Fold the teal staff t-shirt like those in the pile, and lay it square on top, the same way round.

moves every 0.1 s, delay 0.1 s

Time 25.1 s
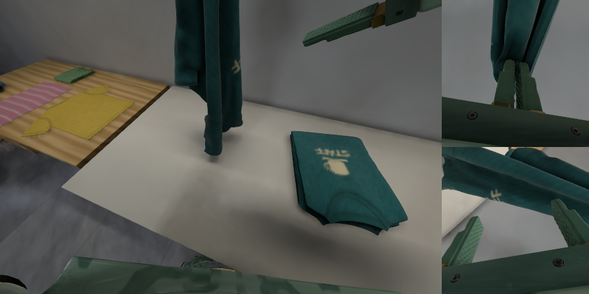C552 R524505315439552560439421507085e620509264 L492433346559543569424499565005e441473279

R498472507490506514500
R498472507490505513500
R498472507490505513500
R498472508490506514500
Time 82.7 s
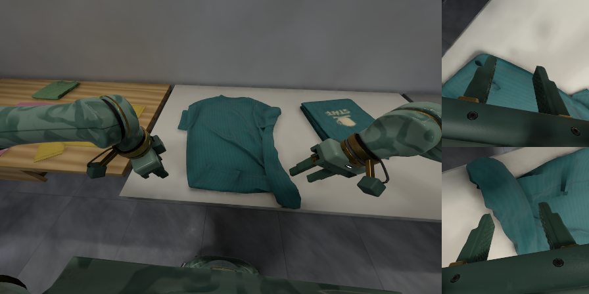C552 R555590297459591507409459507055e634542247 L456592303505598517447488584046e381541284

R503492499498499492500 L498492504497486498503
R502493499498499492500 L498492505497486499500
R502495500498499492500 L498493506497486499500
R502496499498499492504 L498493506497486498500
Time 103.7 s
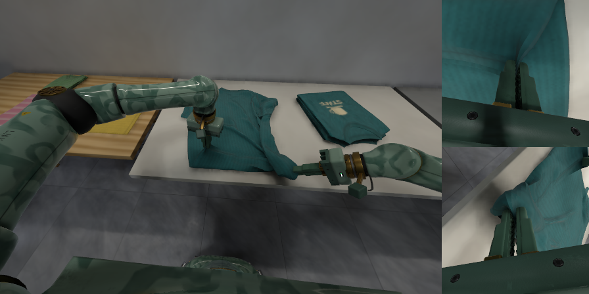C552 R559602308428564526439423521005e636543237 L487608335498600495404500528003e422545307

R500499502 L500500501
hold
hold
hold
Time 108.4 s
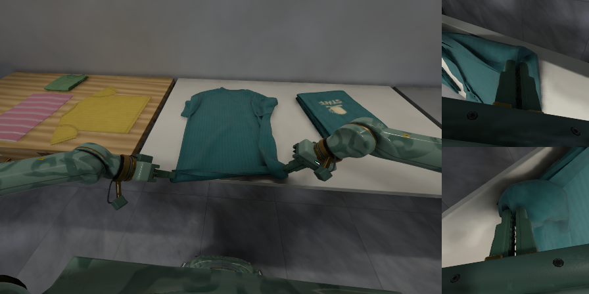C552 R555609313460590514415457530004e629542257 L461608305562574525423552538003e366549256

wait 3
R500500500498500498500
R498500501495499497500
R497501502492499496500
R497501503490499495500
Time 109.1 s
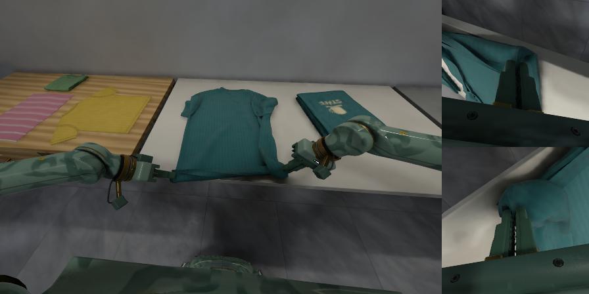C552 R555609313461592511414460531004e628542260 L461608305562574525423552537003e366549256

R496501503490498494500e486493523
R496501503490498494500e485493523
R496500503490498495500e484494522
R496500503490498495500
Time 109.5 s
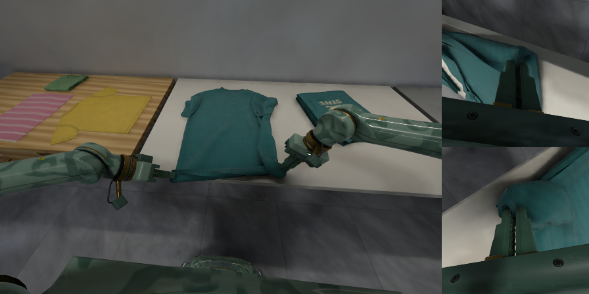C552 R553610314468595496410471534004e622540269 L461608305562574525423552537003e366549256

R496500504490498494500
R496500504489498494500
R496500504489498495500
R497500503490498495500
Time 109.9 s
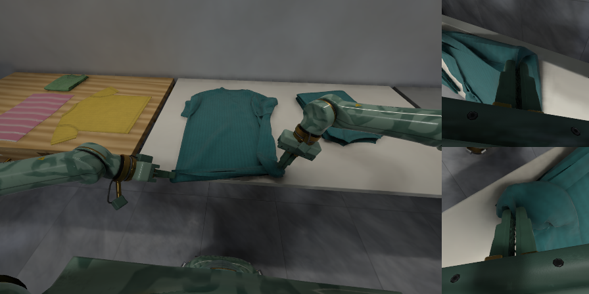C552 R552610316476595480408484535004e614538278 L461608305562574525423552537003e366549256

R497500503490498495500
R496499503491499495500
R497500503492499495500
R498500502494499497500
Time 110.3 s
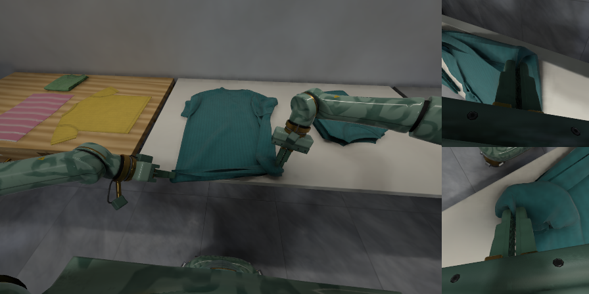C552 R550610317483592465406495534004e606537285 L461608305562574525423552537003e366549256

hold
hold
R500500499500500499500
hold
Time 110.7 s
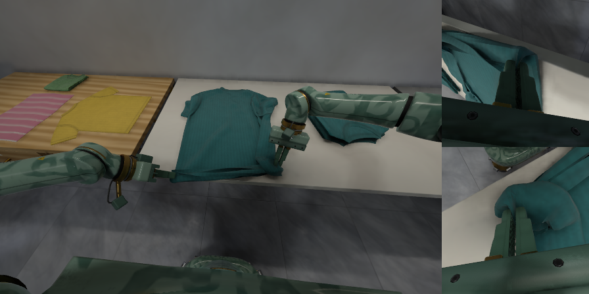C552 R550610318486591460406500533004e602537288 L461608305562574525423552537003e366549256

hold
hold
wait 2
R500499500500500500516
hold
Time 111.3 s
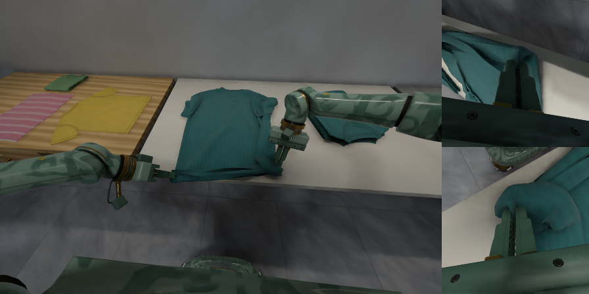C552 R549610318486591460406500533004e602537288 L461608305562574525423552537003e366549256

hold
hold
R500499500
R501494501
R502488503
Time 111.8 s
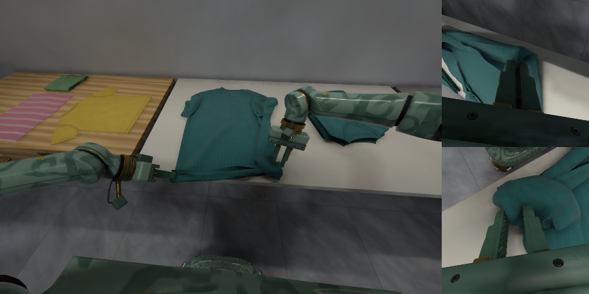C552 R550610318486591460406500533020e602537288 L461608305562574525423552537003e366549256

R504482505
R505479507501500501506
R507485505504502504500
R509494502507504506500
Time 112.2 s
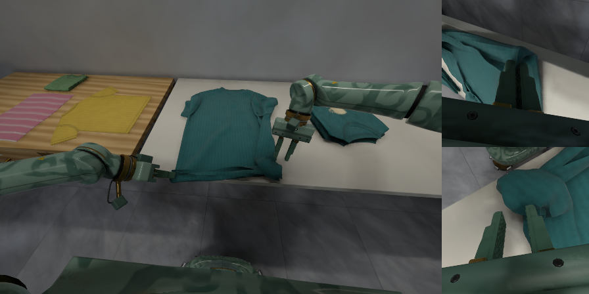C552 R551602321485591462406498534026e602533288 L461608305562574525423552537003e366549256

R511499497509504507500
R511500494511504508503
R511500492511505509500
R512501490511505509500
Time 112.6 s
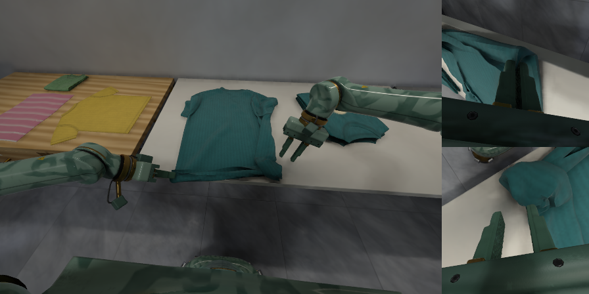C552 R556602319473593476409483538029e613534279 L461608305562574525423552537003e366549256

R513501488511505509500
R513501487510505509504
R513501487510505509500
R512501487511505509500
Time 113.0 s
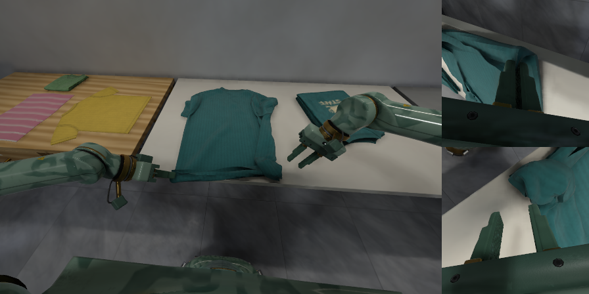C552 R562602315459591494416465541033e626538264 L461608305562574525423552537003e366549256

R511501488511505509500
R509501490510505508500
Re507508479
R501500498501501501503e502513491
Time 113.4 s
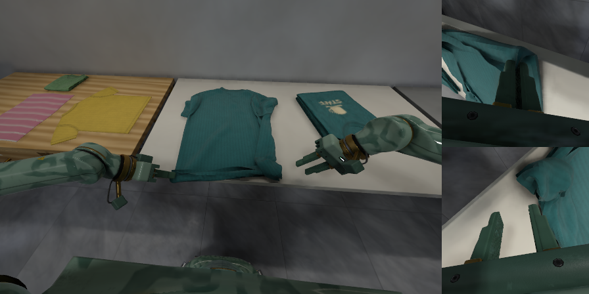C552 R566603310449585511424449540033e634540247 L461608305562574525423552537003e366549256

R500500500500500500500e500516495 L500500500
Re499515497
Re499514497
Re498515497
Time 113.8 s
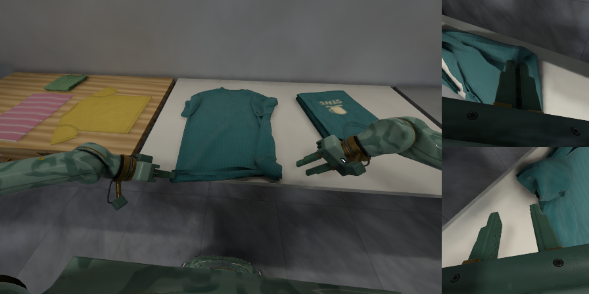C552 R566603310449585511424449539036e634546244 L461608305562574525423552537003e366549256

Re498517496
Re497518497
Re497518497
R499500500e496519497
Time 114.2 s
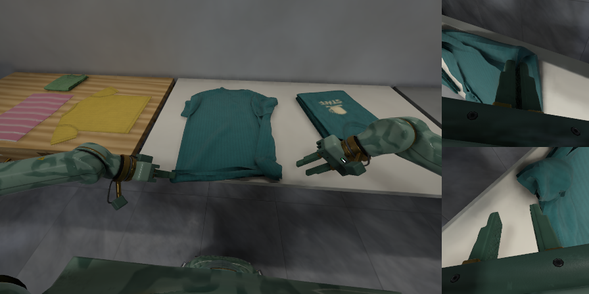C552 R566603310449585511424449540036e633553243 L461608305562574525423552537003e366549256

Re494521497
Re493522497
R500500499501500501500e494521494
R502501497505502505500e500512482
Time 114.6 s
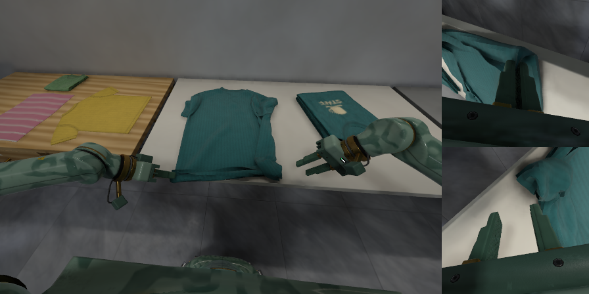C552 R566603310448585511424448539036e631562242 L461608305562574525423552537003e366549256

R505502495508504508500
R505504494509504510500
R504506495509504511500
R503508496509504511500
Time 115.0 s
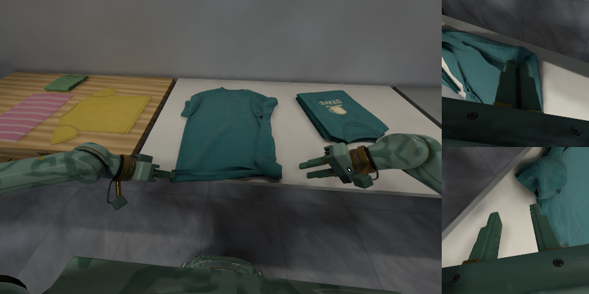C552 R568604308439576523433435536036e632563232 L461608305562574525423552538003e366549256

R503510496509504511500
R503512496510504511500
R503513497509504510500
R502511498507503508500
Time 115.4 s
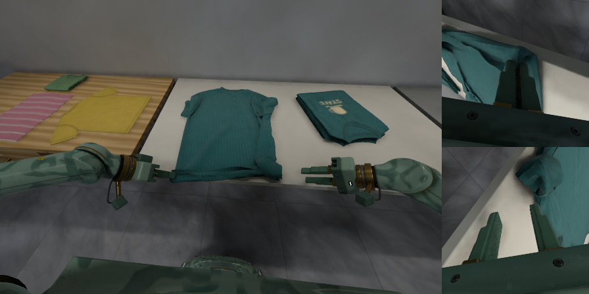C552 R569609307429561536447421529036e633563221 L461608305562574525423552537003e366549256

R500508499505502506500
R500504499
R500501499501501501500
hold
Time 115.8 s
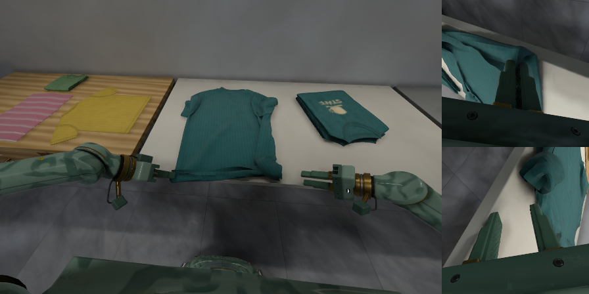C552 R569612306426553541453415526036e631568216 L461608305562574525423552537003e366549256

hold
R499497500496502500500
R498493501493505499503
R497490502490507498500
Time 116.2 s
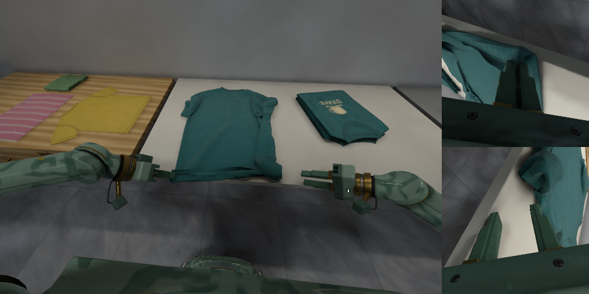C552 R569611306427554542454416530036e631567216 L461608305562574525423552537003e366549256

R496488502487509498500
R495488501485510497500
R495489501485510497500
R496490502485510497500
